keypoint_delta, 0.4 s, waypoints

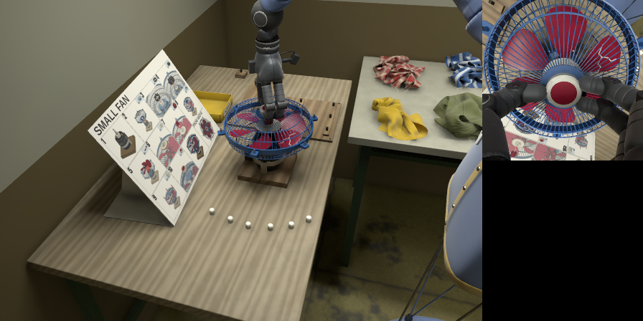R 49 587 953, 0 100 -2, 23 -2 -97, 38, tips 0 -31 158, 15 29 159, -15 29 159. Base. Camera 782, -3 62 78, 100 4 0

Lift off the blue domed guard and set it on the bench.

R501486500503500485495500514t500523489i500480492m500481491 B500500500
